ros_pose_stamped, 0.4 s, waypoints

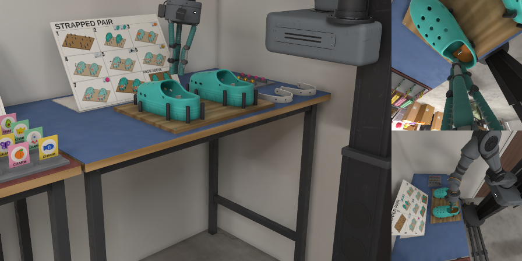R 518 123 149, 0 17 -98, -2 -98 -17, 16. Base. Camera -588 1031 449, 71 -63 -32, -66 -75 0
pose: {position: {x: 0.5177, y: 0.1235, z: 0.1491}, orientation: {x: -0.996, y: 0.009, z: 0.002, w: 0.087}}
gripper: {position: 0.0160}
base: {forward: 0.0000, left: 0.0000, turn_left: 0.000}

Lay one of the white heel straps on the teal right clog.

pose: {position: {x: 0.5071, y: 0.0719, z: 0.1488}, orientation: {x: -0.996, y: 0.035, z: 0.005, w: 0.079}}
gripper: {position: 0.0560}
